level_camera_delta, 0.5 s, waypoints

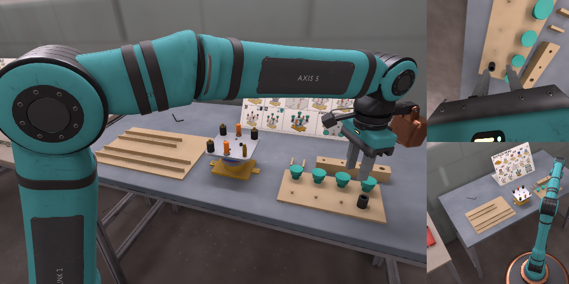R 308 389 486, -1 100 1, -14 -1 99, 36. Camera 1315, -4 51 86, 100 8 0

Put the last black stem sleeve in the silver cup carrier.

R522535478499499500500
